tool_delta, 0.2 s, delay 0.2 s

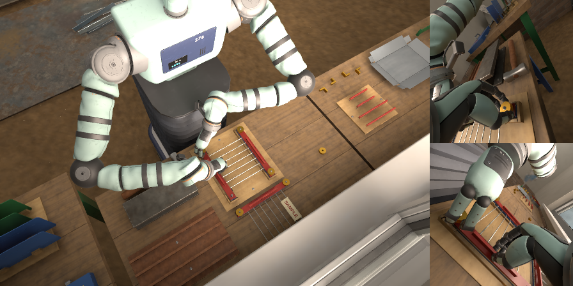R 6 969 347, 1 100 1, 86 -1 52, 1, tips 12 31 104, 19 44 105, 4 44 104. L -46 967 431, 0 100 0, 43 0 91, 14, tips 17 -26 104, 21 -55 105, 3 -51 104. Base. Camera 1001, 0 90 43, 100 0 0

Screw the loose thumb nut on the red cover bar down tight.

R499500502500500500499t501519492i498490495m500494497 L501500500501500517486t493472487i496517494m502512494 B500500500
